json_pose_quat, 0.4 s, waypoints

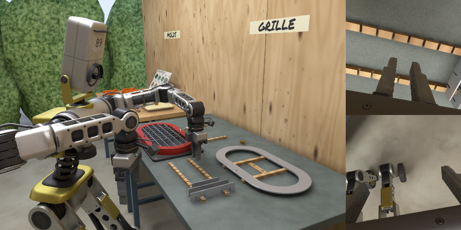R 328 -280 156, 0 0 -100, 0 -100 0, 110. L 482 119 85, -1 1 -100, 53 -85 -1, 21. Base. Camera 589 -948 569, -18 95 -27, 98 18 -4
{"right": {"position": [0.328, -0.280, 0.156], "rotation": [0.001, 1.000, 0.000, 0.000], "gripper": 0.110}, "left": {"position": [0.482, 0.119, 0.085], "rotation": [0.003, -0.961, -0.278, 0.002], "gripper": 0.021}, "base": [0.000, 0.000, 0.000]}

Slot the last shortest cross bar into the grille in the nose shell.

{"right": {"rotation": [0.000, 1.000, 0.000, 0.000]}, "left": {"position": [0.541, 0.011, 0.066], "rotation": [0.000, -0.961, -0.277, -0.001]}}
